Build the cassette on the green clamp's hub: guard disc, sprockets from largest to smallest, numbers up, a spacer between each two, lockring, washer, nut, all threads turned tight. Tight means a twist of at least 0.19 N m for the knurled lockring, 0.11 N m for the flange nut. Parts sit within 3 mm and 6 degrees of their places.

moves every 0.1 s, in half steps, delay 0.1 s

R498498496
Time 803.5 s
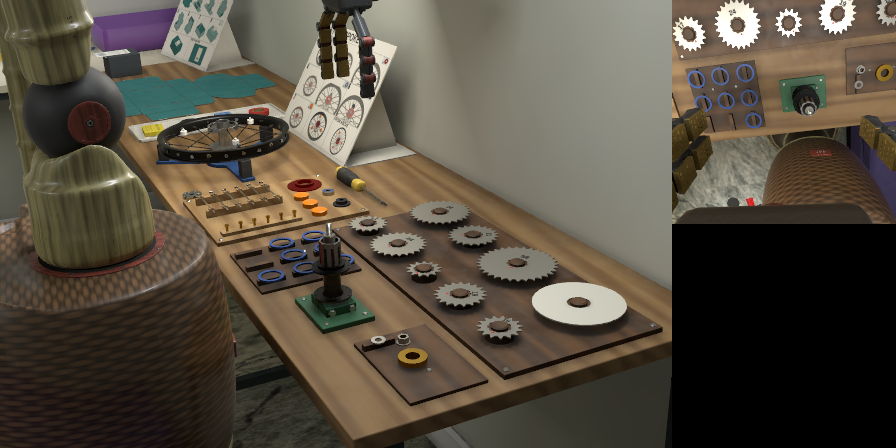C523 R501585589500600500532500405132e424466541

R511508491
R530524482
R551544472
R566560464500498500500
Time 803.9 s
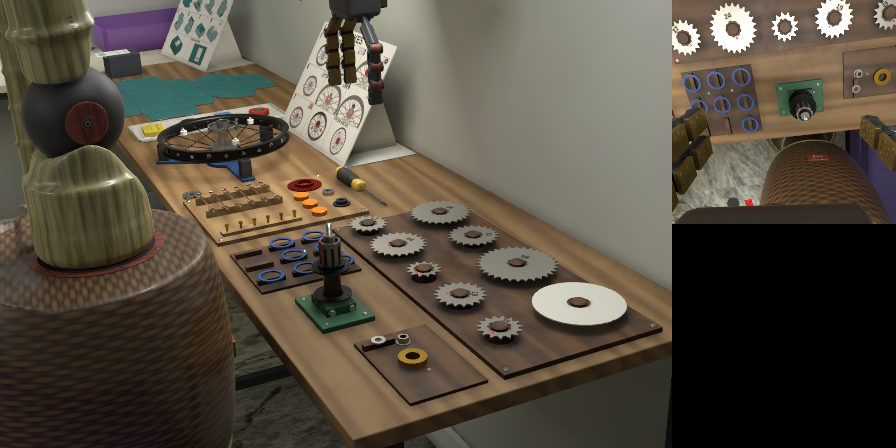C523 R506589587500600500532500405132e426467542

R576568457
R576570457
R576570457
R576568457500498496500
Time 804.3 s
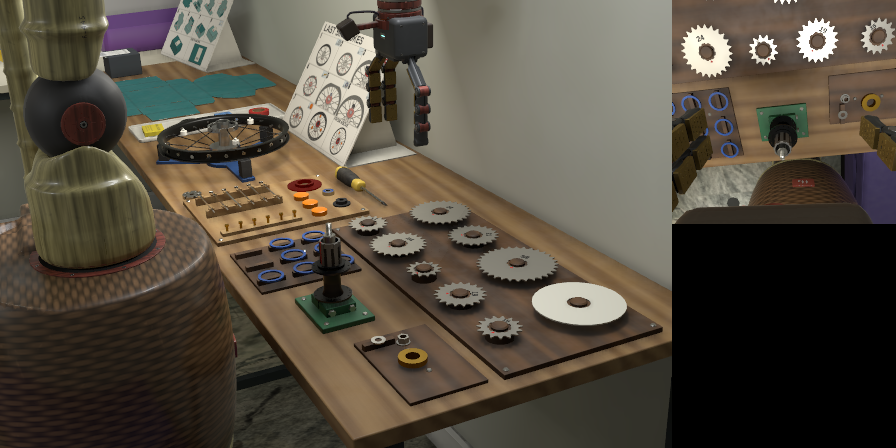C523 R524606578499600500533500405132e447473547

R576568457
R576570457500498498500
R578570459
R578570459
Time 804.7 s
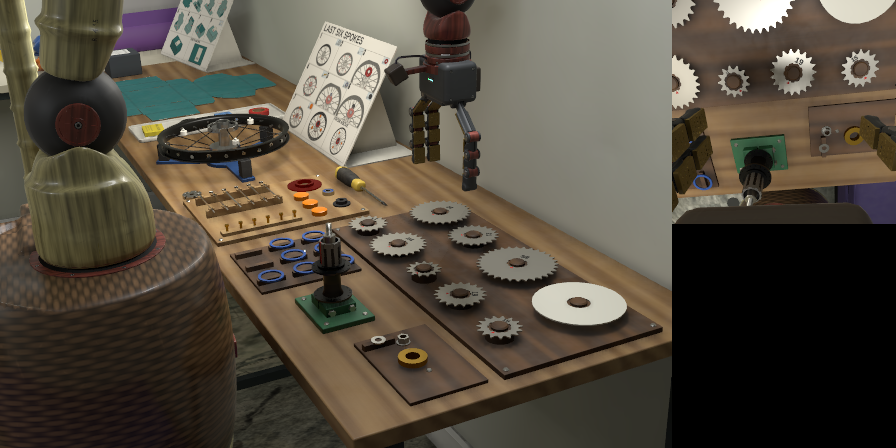C523 R540621570498600500534501406132e465483549

R576568459500498496500
R576568457
R576568457
R576570459500498498500
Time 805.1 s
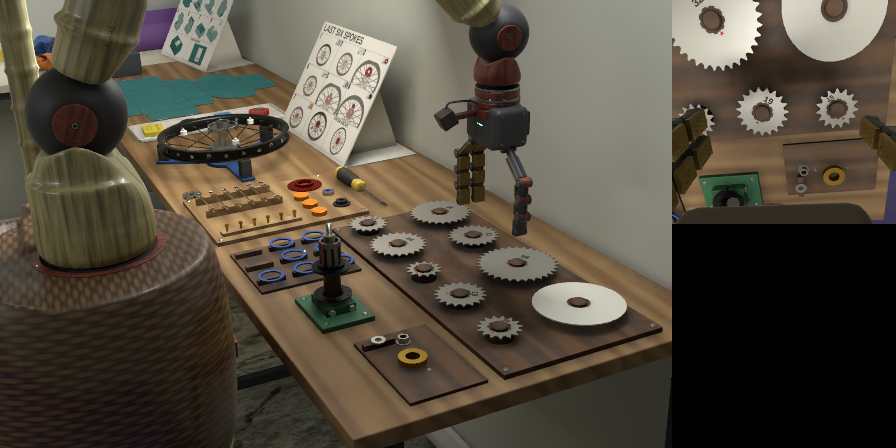C523 R554634562499600500535501406132e478491548

R574574461
R570578464500498496500
R553578472
R534576480
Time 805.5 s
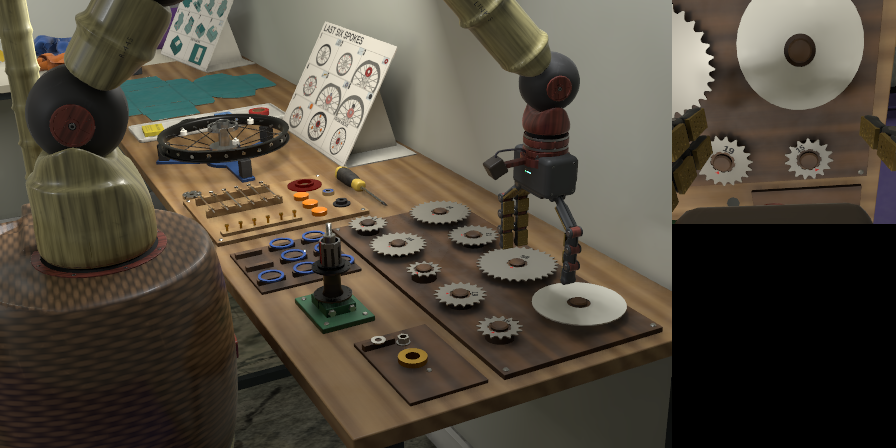C523 R570650555499600500536501407132e494506545

R517562490
R506544497
R500520500
R496506500
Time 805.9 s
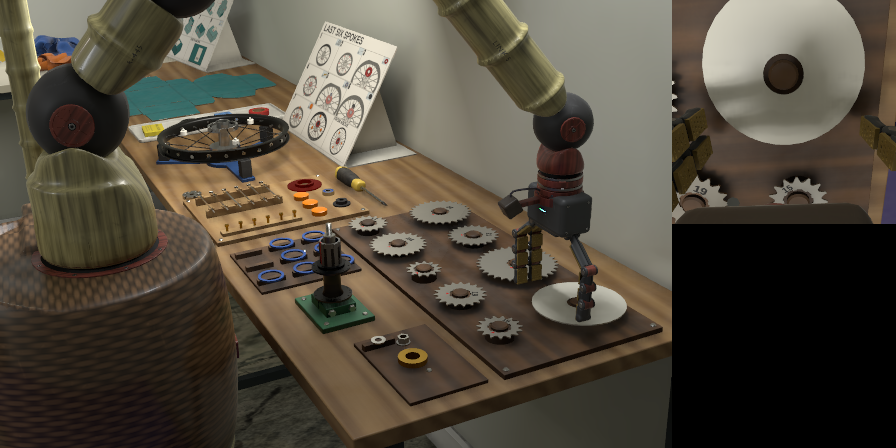C523 R573663553500600500536500407132e502518545

hold
hold
hold
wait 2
R498494500
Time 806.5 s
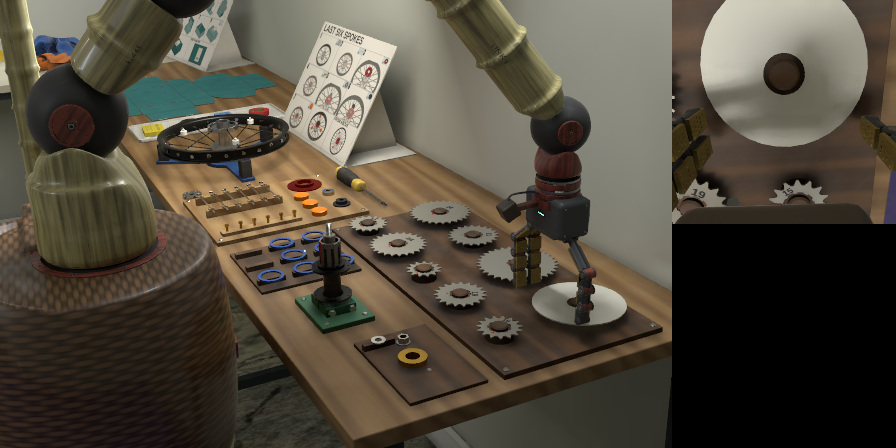C523 R573663553500600500536500407132e502517545

hold
R498494500
hold
hold
R498506500
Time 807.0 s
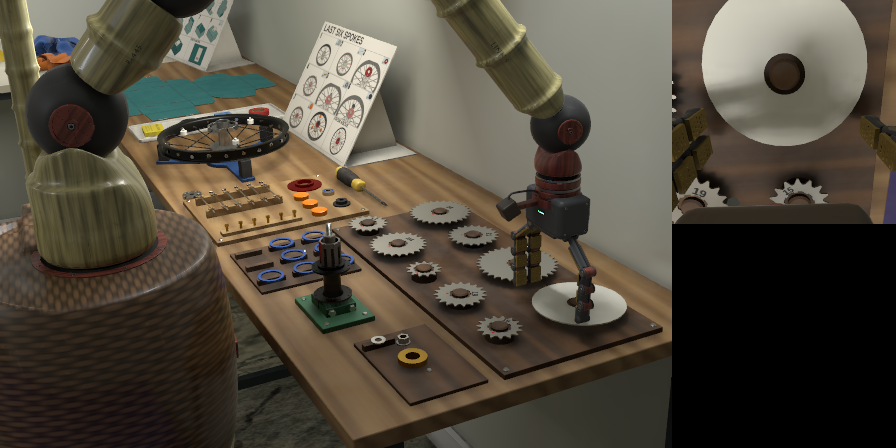C523 R573662553500600500536500407132e502517545

R498514500
R498518500
R500514500500502500500
R504508502
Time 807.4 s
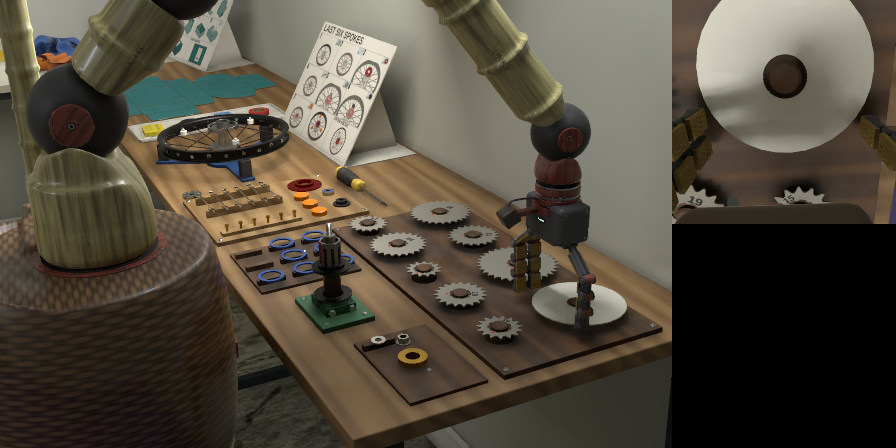C523 R573666553500600500536500407132e503519545

R508504503
hold
R502498502
hold
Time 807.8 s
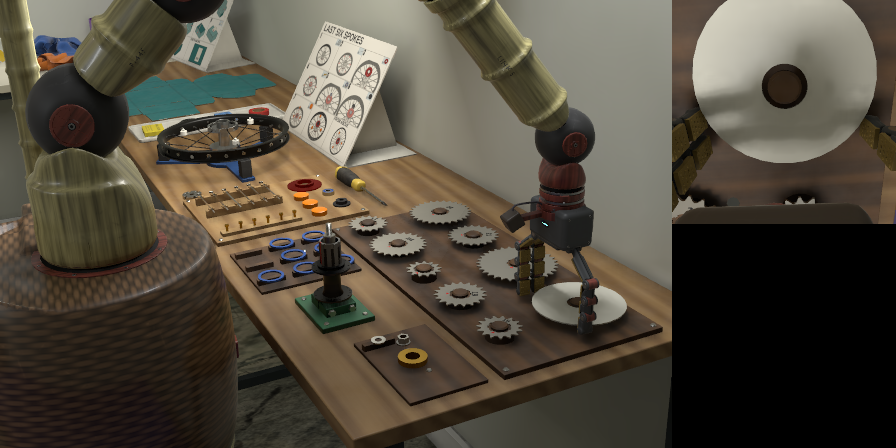C523 R575667553500600500535500406132e504521545

R498496500500500500491
hold
hold
hold
hold
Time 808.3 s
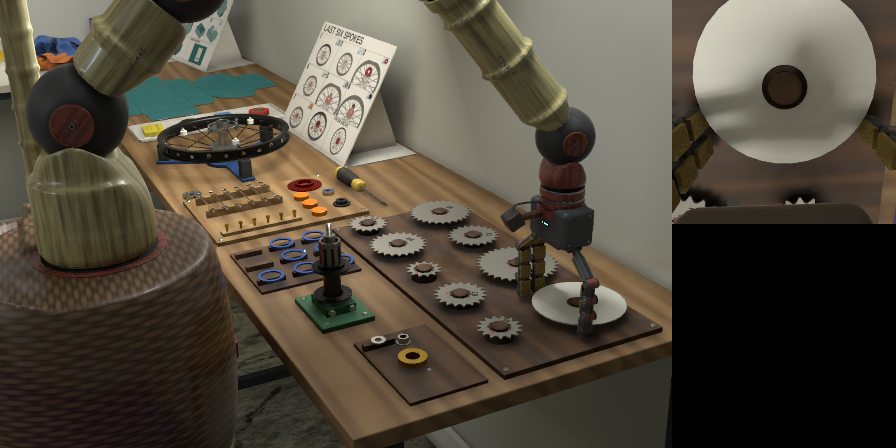C523 R575667553500600500535500406130e504521545

hold
R498498500500500500492
hold
R498490500
R498478498
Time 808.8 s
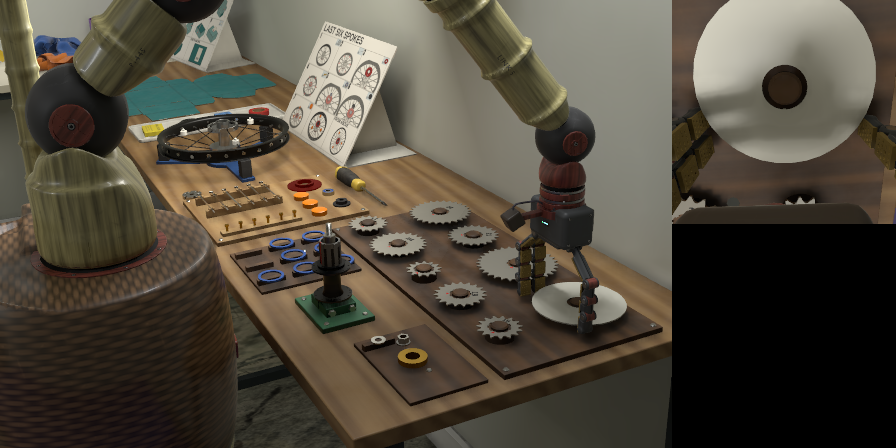C523 R575667553500600500535500406129e504521545

R488460501
R466444504500498500500
R441440509
R419444513500498500500
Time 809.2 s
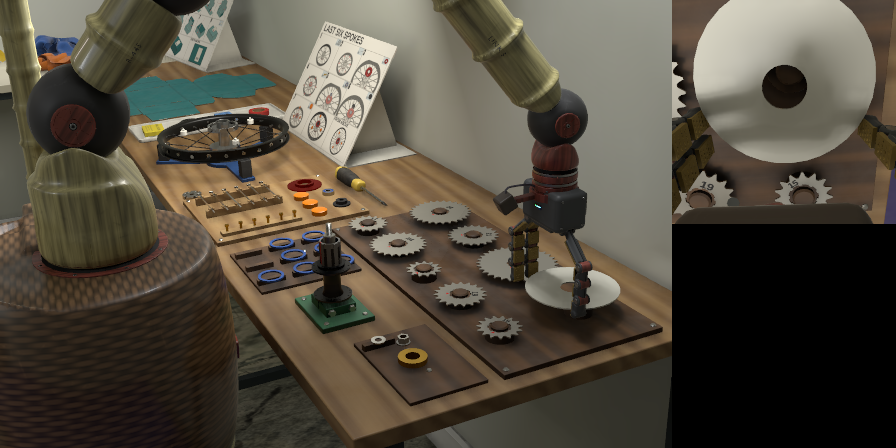C523 R569657554500600500536500407129e497512545

R407452515
R405456513500498502500
R405454515
R405454515
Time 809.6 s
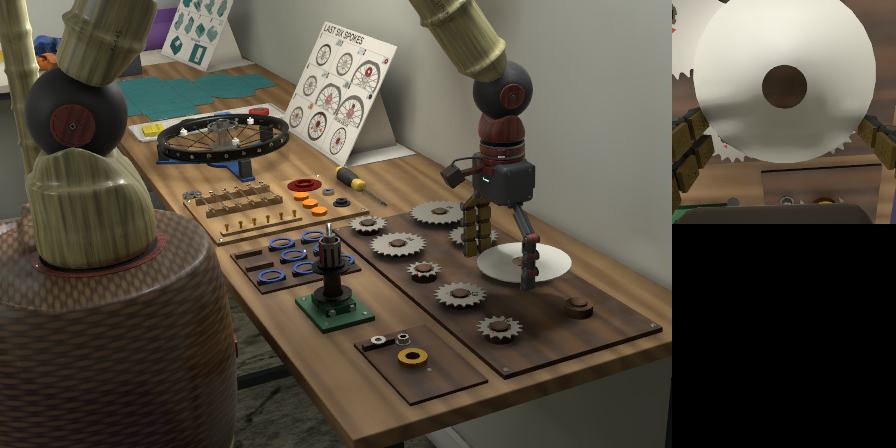C523 R552649557501600500537499407129e487501546

R405452515500498502500
R403454513
R403454513
R403454513
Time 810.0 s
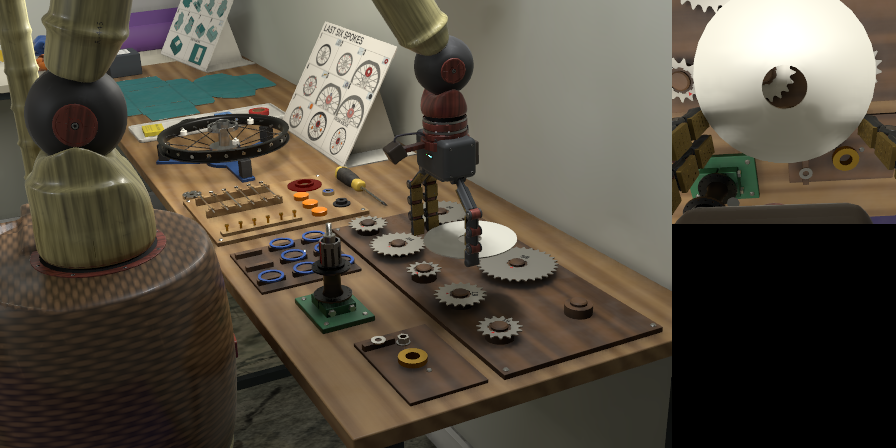C523 R532640560501600500538499407129e472489547

R403456515500498504500
R403458515
R403464515500498502500
R399470514500498502500
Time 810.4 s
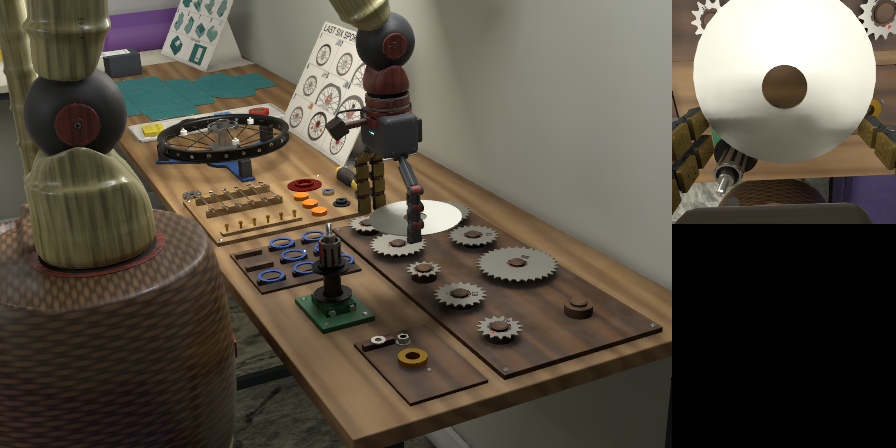C523 R509631564501600500539499408129e450478546

R397480514
R397488514500498502500
R405502513
R423518511e483496506
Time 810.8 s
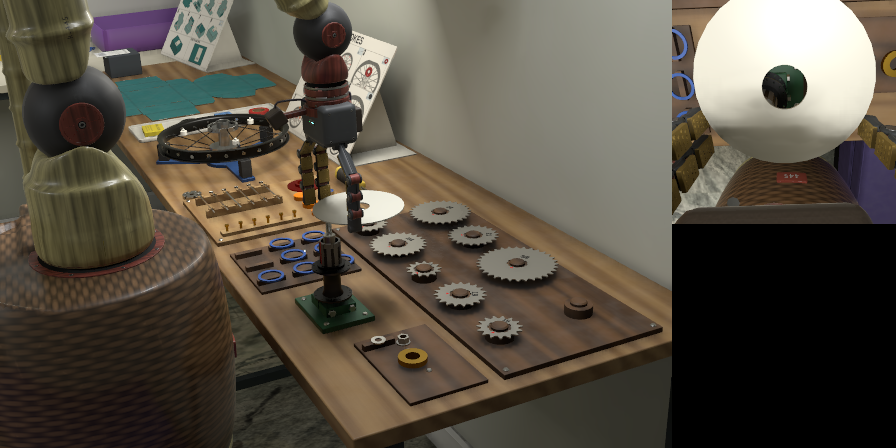C523 R488629567501600499540499408129e435473544

R448534506e512506515
R478540503e533516520
R494538499e538518518
R500526498e530516515
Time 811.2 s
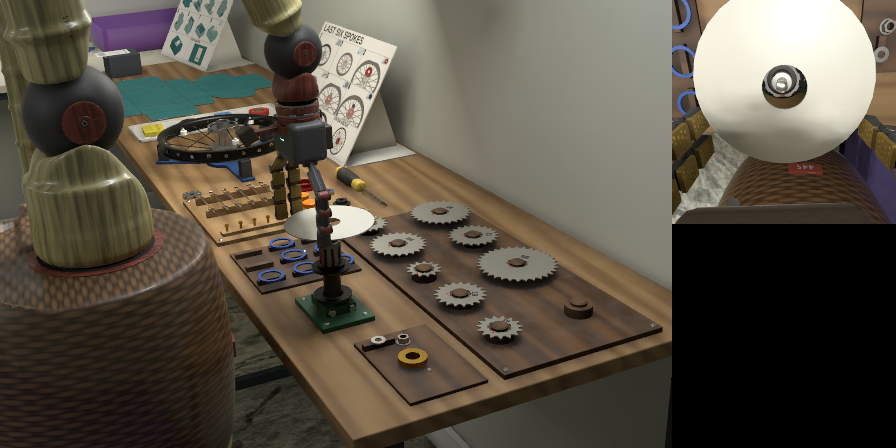C523 R482636568500600499540499408129e438474547

R498514496502498500500e517510510
R496504496e509506505
Re504502504
hold
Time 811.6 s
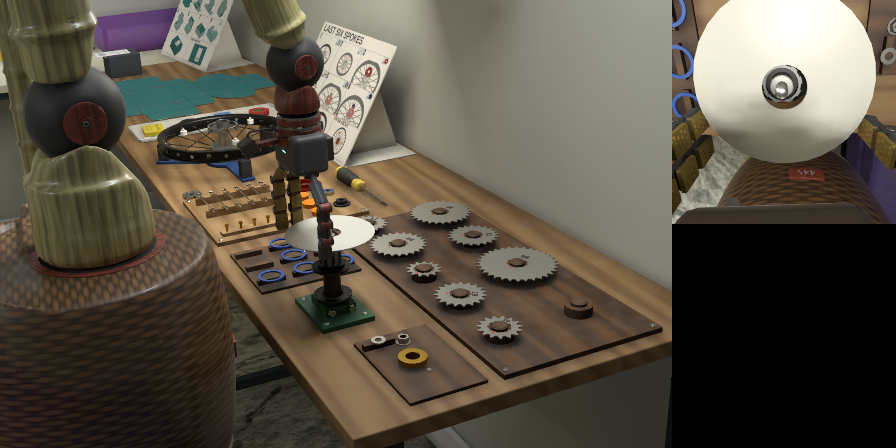C523 R481639568500600500541500409129e442476548

hold
hold
hold
R500496496
hold
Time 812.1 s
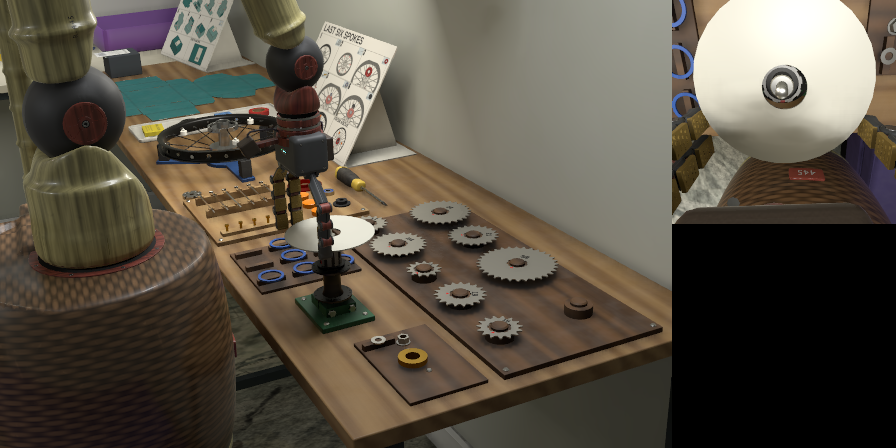C523 R481640568500600500541500409129e442476548

R500498496
hold
hold
hold
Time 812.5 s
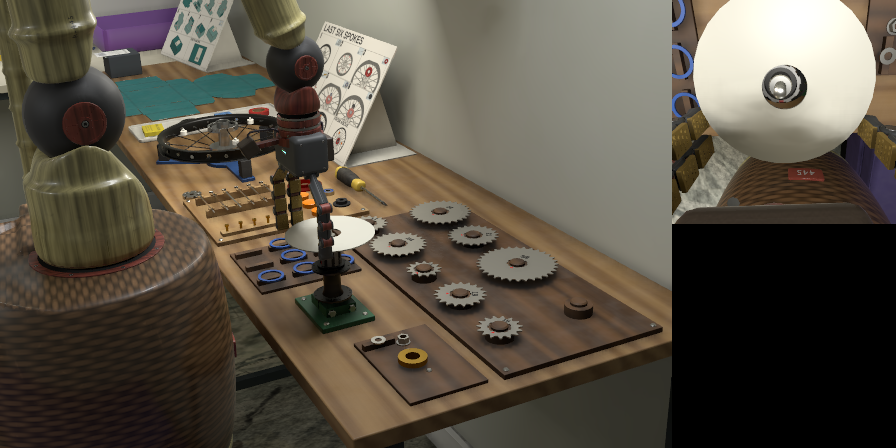C523 R482640568500600500541500409129e442476548

R498500498
R498506500
R496510500
R496510500
R496506500
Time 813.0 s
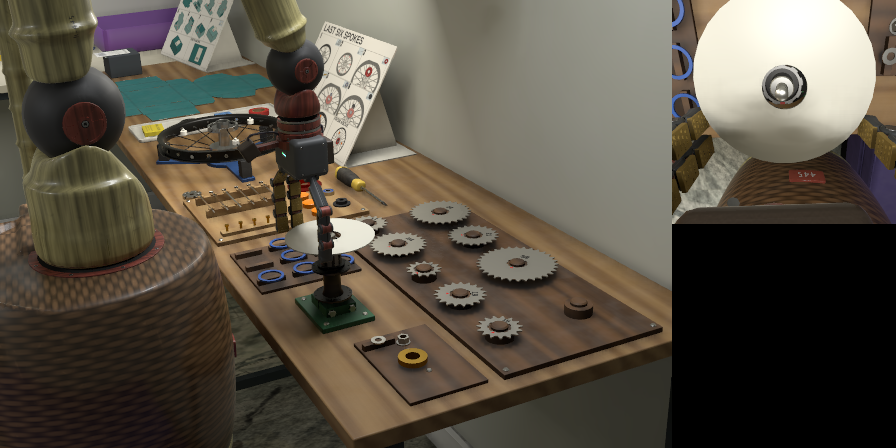C523 R481641568500600500541500409129e444478550

R498502498
R498500498
hold
R500498498
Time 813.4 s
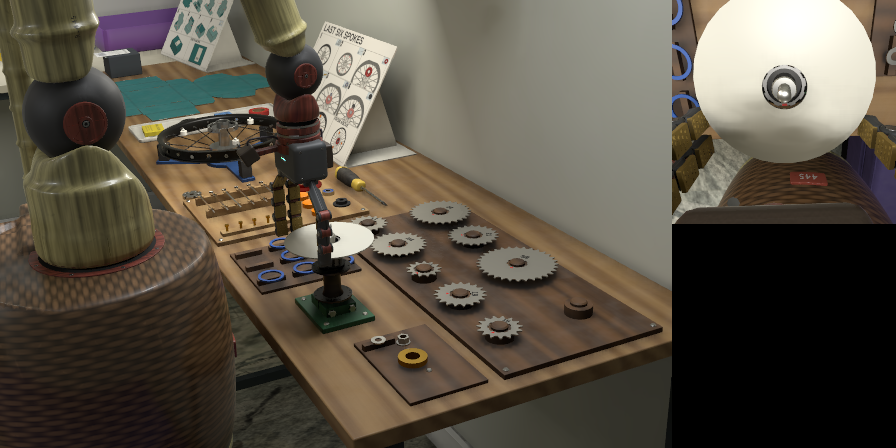C523 R481643569500600500541500409129e444478550

hold
R500500498
R498504498
R498508498
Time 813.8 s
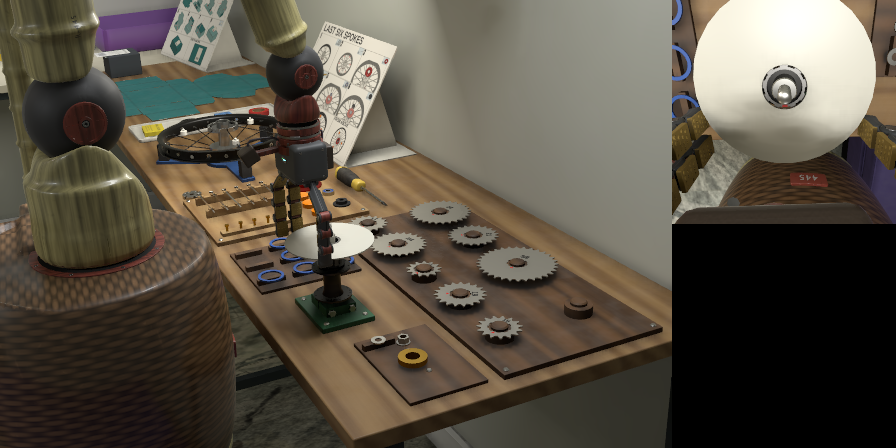C523 R481643569500600500541500409129e445478551

R500510498
R500510496
R498508496
R498508498
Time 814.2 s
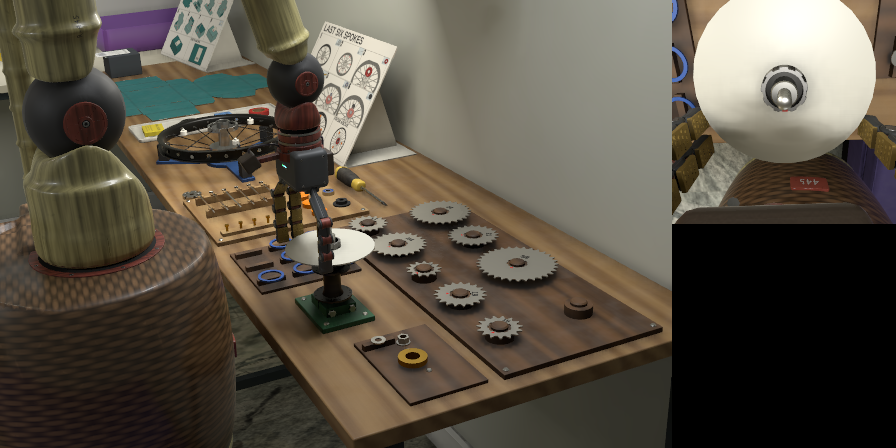C523 R481646569500600500541500409129e447480552

R498510498
R498510498
R498508496
R498508496
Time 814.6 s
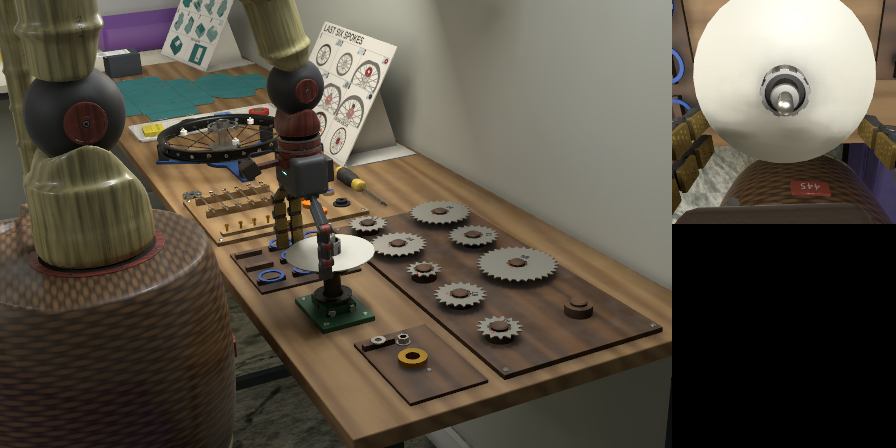C523 R481648569500600500541500409129e449481553

R498510496
R498510498
R498510498
R498508496
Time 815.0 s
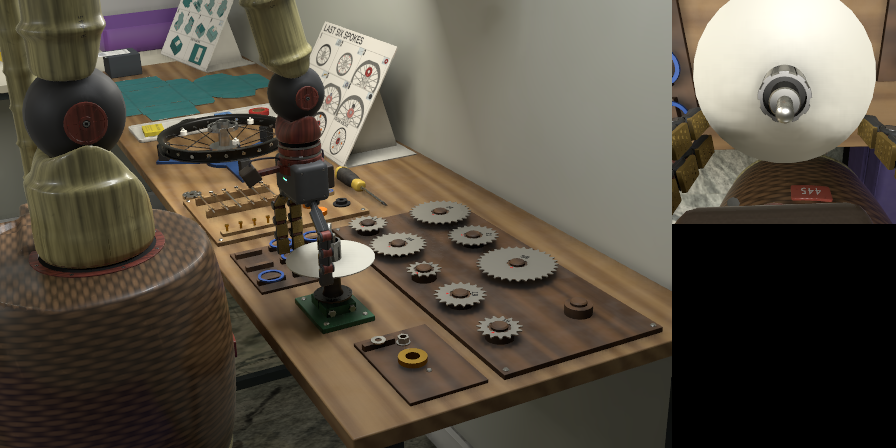C523 R481651569500600500541500409129e452483554

hold
hold
R498498498500500500510
hold
hold
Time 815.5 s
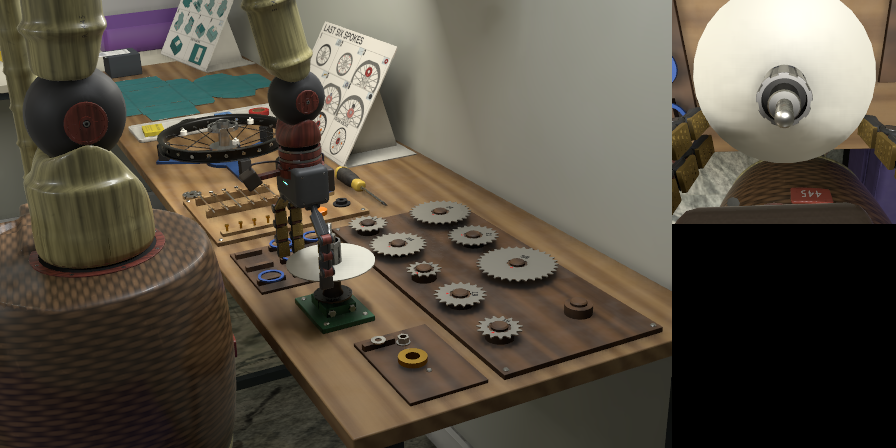C523 R481652569500600500541500409129e453484554

R493496495
R485494492
R487474491
R493448495
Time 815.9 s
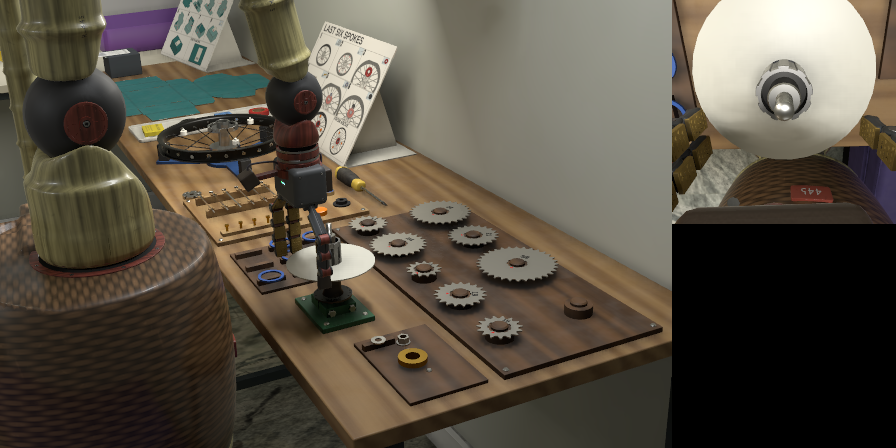C523 R480652568500600500541500409132e452483554

R500422498
R500406498
R521414504500496500500
R553438510500490500500
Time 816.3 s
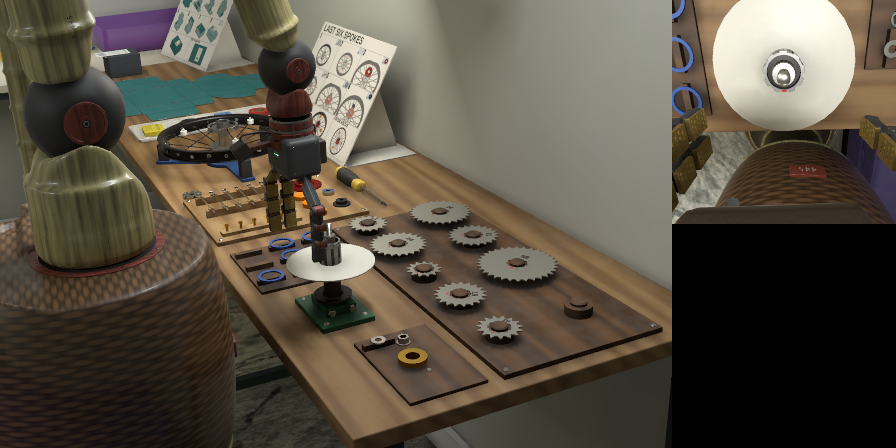C523 R479638568500600500541500409132e438475547

R585466518498484502500
R599488521498484502500
R601504521500484500500
R597512519500482500500
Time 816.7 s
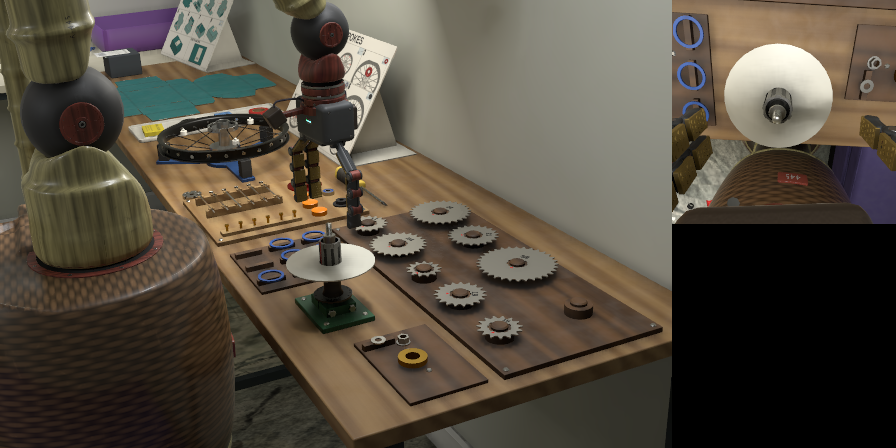C523 R497630572499600500551500414132e445476548

R595518517500482498500
R595526519500484498500
R593534519502484498500
R593540519502482498500
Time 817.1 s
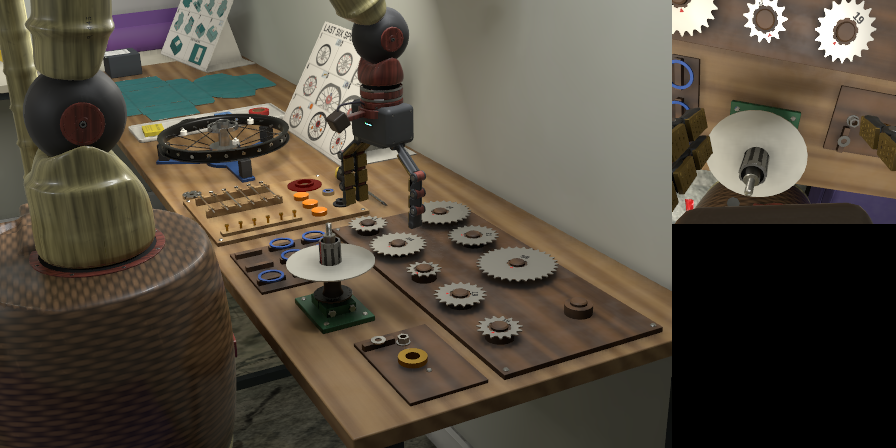C523 R517634576499600500561500421132e462484554

R591542518502482498500
R589540518502482496500
R589540518502484496500
R589540518500484496500
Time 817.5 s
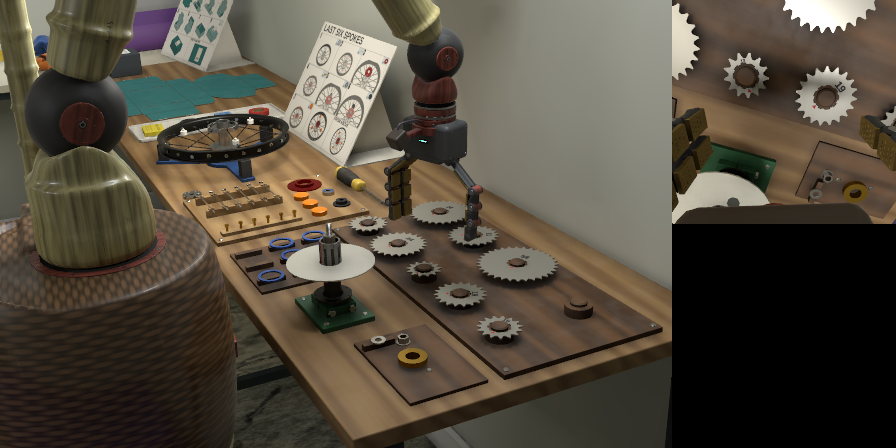C523 R536643581499600500571501430132e477495558

R591540518500482498500
R591540518502482498500
R578546515502486498500
R560550511502492496500
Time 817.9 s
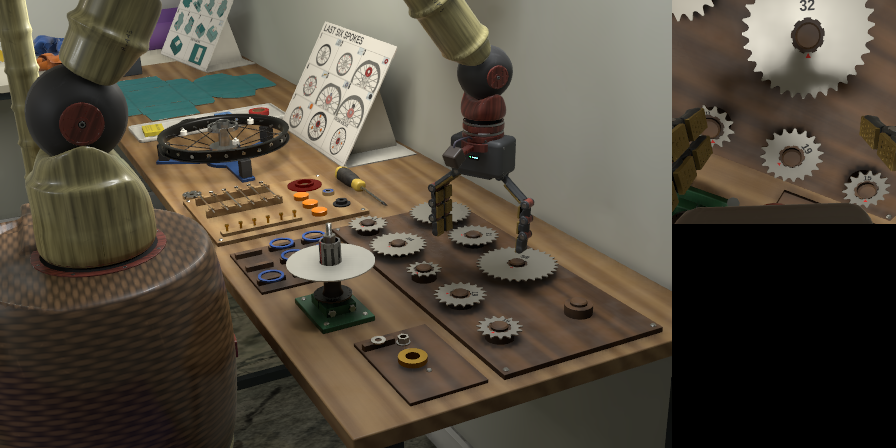C523 R555653585498600500579501439132e491509562

R533544506502496496500
R512534501
R500518498
R498506498500500498500
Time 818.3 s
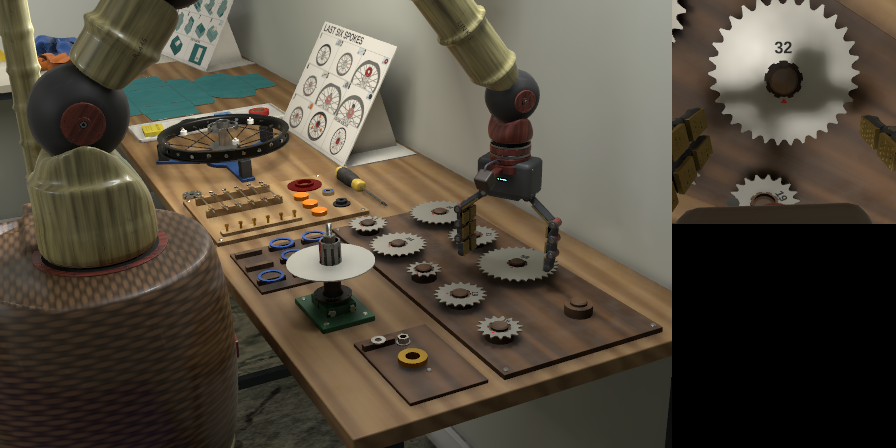C523 R562662586499600500581501441132e495516563

hold
hold
R500500498
R500506498
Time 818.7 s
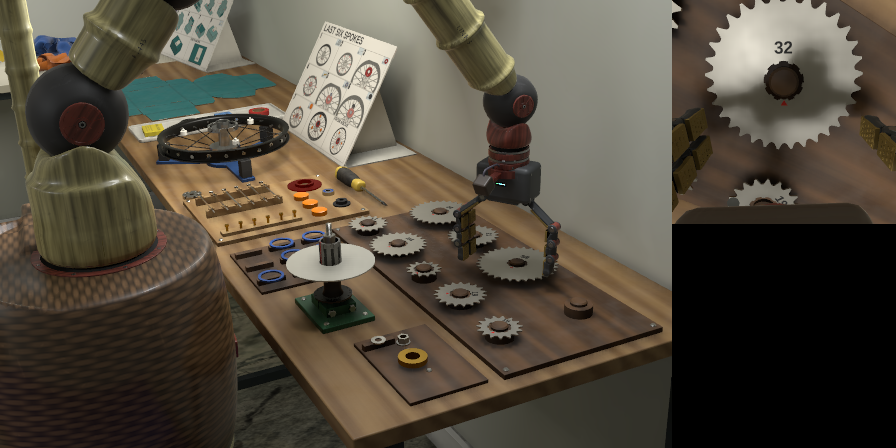C523 R562662587500600500581500441132e495516564

R500514500
R500514500
R500512500
R505506506
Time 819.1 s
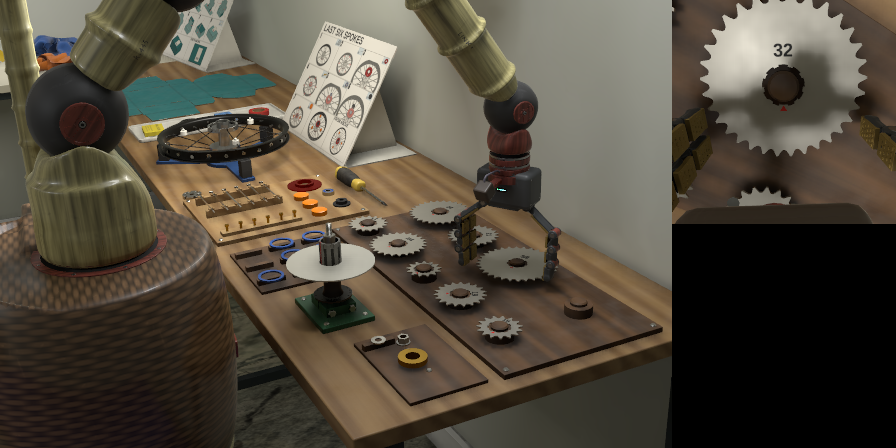C523 R562665587500600500581500441132e497518564

R507504511
R507498511
hold
R500496500
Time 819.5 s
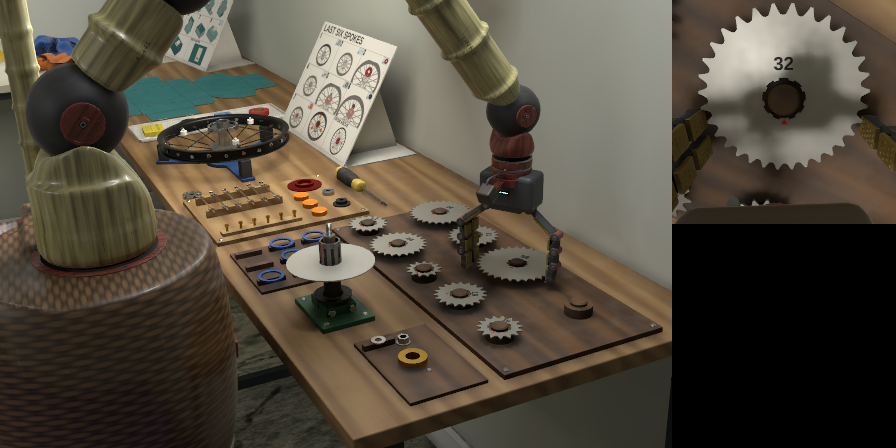C523 R564667589500600500581500441132e498520566

R498498496502500500491
hold
R500496498500500500500
hold
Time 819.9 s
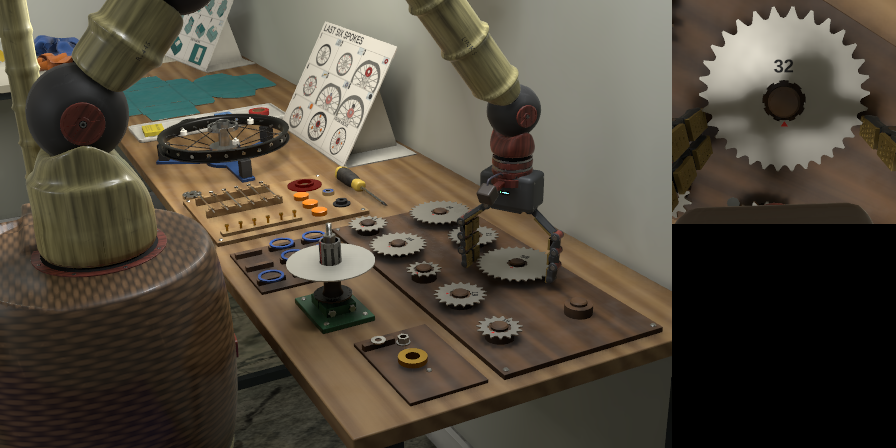C523 R564667589500600500581500441132e498520565

hold
hold
hold
R498498496500500500492
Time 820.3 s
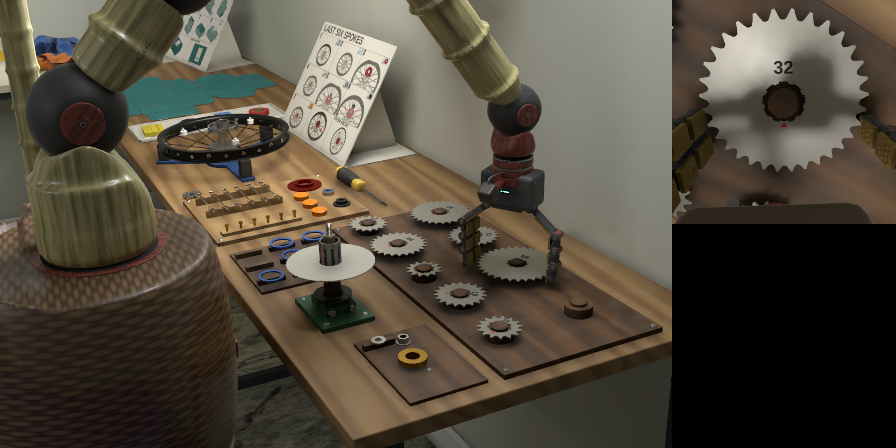C523 R564666589500600500581500441130e498520565

R498496496
R498484496
R496470496
R481448494500506498500
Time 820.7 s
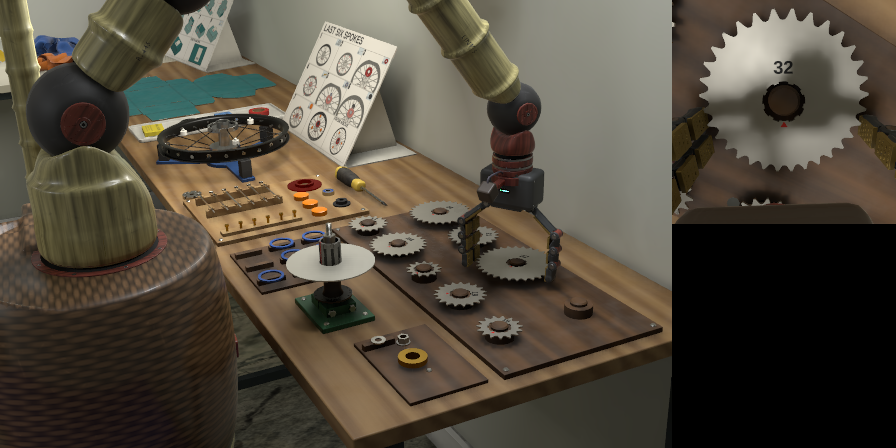C523 R564664589500600500581500441129e497518565

R458436489500512500500
R434436484500514500500
R419442479500516502500
R411446476500518502500
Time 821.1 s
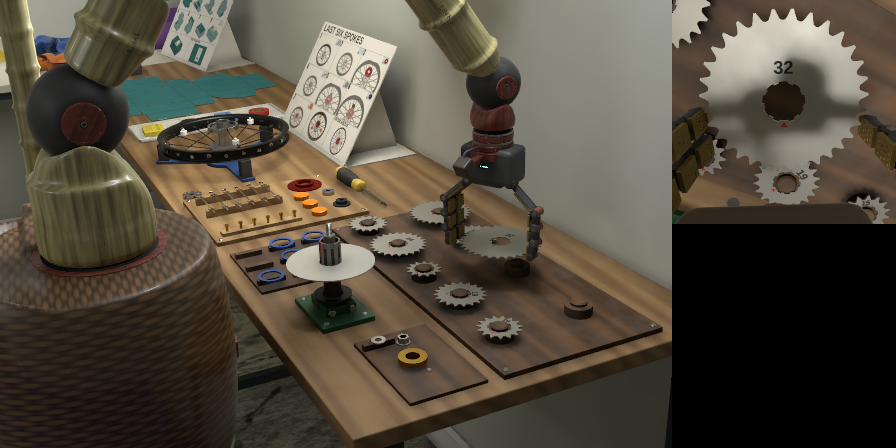C523 R554654587501600500576499435129e490508563

R411446476500518502500
R411446476500518502500
R411446476500518502500
R409446476500516502500
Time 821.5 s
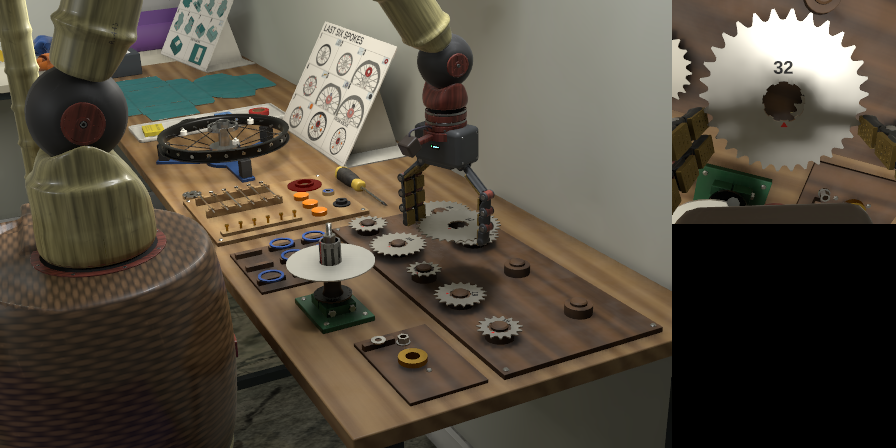C523 R535643582501600500567500425129e475494559

R409446476500516502500
R409448476500518502500
R406452475498518502500
R404462475498518502500
